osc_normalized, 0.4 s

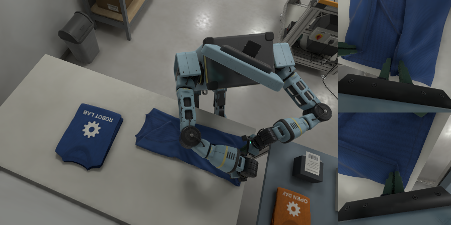R 585 -42 21, 4 -1 -100, 5 100 -1, 3. L 463 35 33, 9 -33 -94, -84 48 -25, 22. Base. Camera 668 -468 1159, -41 10 -91, 16 99 4

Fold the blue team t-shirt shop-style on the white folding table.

[0.000, 0.000, 0.000, 0.000, 0.000, 0.000, 0.89, -0.040, 0.028, 0.195, 0.000, 0.000, 0.000, 0.53, 0.000, 0.000, 0.000]
